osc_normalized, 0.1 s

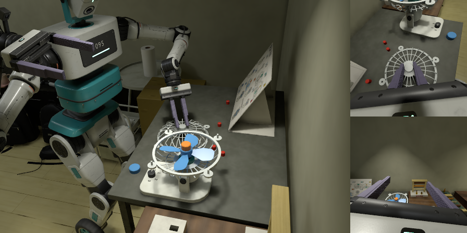R 414 -350 501, 96 22 -15, 20 -97 -14, 128. L 476 57 65, 43 -44 -79, -71 -70 0, 31. Base. Camera 1002 -828 773, -45 71 -54, 86 50 -6

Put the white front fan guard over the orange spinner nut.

[0.000, 0.000, 0.000, 0.000, 0.000, 0.000, -1.00, -0.003, -0.002, 0.078, 0.000, 0.000, 0.000, 1.00, 0.000, 0.000, 0.000]
